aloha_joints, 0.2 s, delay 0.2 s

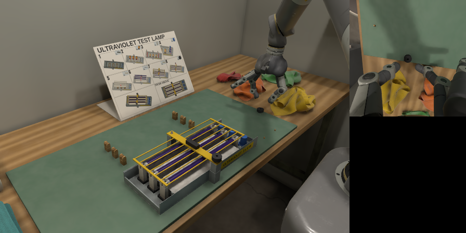R joints 39 47 -13 81 -1 61 -79, 508 -474 88, 5 1 -100, 99 9 5, 38, tips 0 -32 176, 30 125 157, 0 30 178, -30 124 157. Torso joints 800. Base. Camera 82 494 565, 60 -63 -50, -72 -69 1
[0.680, 0.828, -0.232, 1.408, -0.021, 1.066, -1.378, 0.25, 0.000, -0.032, 0.176, 0.030, 0.125, 0.157, 0.000, 0.030, 0.178, -0.030, 0.124, 0.157, 0.800, 0.000, 0.000, 0.000]

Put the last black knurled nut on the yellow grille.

[0.686, 0.857, -0.222, 1.417, 0.002, 1.012, -1.367, 0.25, 0.000, -0.032, 0.176, 0.030, 0.124, 0.157, 0.000, 0.030, 0.178, -0.030, 0.124, 0.157, 0.800, 0.000, 0.000, 0.000]
